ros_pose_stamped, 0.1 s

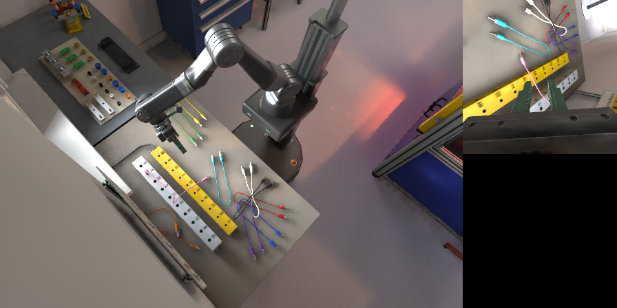R 569 -97 210, -3 70 -71, 20 70 68, 26. Base. Camera 808 355 1302, -31 -25 -92, -71 71 5
pose: {position: {x: 0.5686, y: -0.0970, z: 0.2102}, orientation: {x: -0.085, y: -0.921, z: -0.376, w: 0.053}}
gripper: {position: 0.0262}
base: {forward: 0.0000, left: 0.0000, turn_left: 0.000}

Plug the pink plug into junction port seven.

pose: {position: {x: 0.5728, y: -0.0756, z: 0.1738}, orientation: {x: -0.172, y: -0.918, z: -0.316, w: 0.167}}
base: {forward: -0.0001, left: 0.0001, turn_left: 0.000}
